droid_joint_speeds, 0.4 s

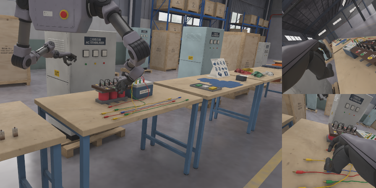R joints -43 41 122 68 -40 -28, 223 -277 154, -13 32 -94, 84 54 8, 10, tips 16 29 109, 22 64 109, 5 44 74, -11 40 66, -27 37 59. L joints -3 13 112 63 -51 -45, 512 172 285, 43 -43 -80, -61 51 -60, 10, tips 15 -29 108, 22 -64 109, 5 -44 75, -11 -40 66, -27 -37 59. Torso joints 710. Base. Camera -1229 -610 552, 96 12 -26, 14 -99 7

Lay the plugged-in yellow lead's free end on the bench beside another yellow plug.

[-0.02, -0.18, -0.47, 0.17, -0.22, -0.38, 0.90, 0.000, 0.000, 0.000, 0.000, 0.000, 0.000, 0.000, 0.000, 0.000, 0.000, 0.000, 0.000, 0.000, 0.000, 0.000, 0.00, 0.00, 0.00, 0.00, 0.00, 0.00, 0.89, 0.000, 0.000, 0.000, 0.000, 0.000, 0.000, 0.000, 0.000, 0.000, 0.000, 0.000, 0.000, 0.000, 0.000, 0.000, 0.000, 0.000, 0.000, 0.000]
